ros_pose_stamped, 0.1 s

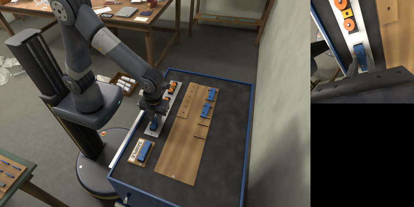R 455 -36 32, 0 0 -100, 100 1 0, 25. Base. Camera 679 -470 678, -30 60 -74, 92 38 -7
pose: {position: {x: 0.4553, y: -0.0360, z: 0.0323}, orientation: {x: 0.705, y: 0.709, z: 0.000, w: 0.003}}
gripper: {position: 0.0247}
base: {forward: 0.0000, left: 0.0000, turn_left: 0.000}

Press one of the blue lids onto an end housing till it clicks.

pose: {position: {x: 0.4550, y: -0.0355, z: 0.0308}, orientation: {x: 0.705, y: 0.709, z: 0.000, w: 0.002}}
gripper: {position: 0.0397}
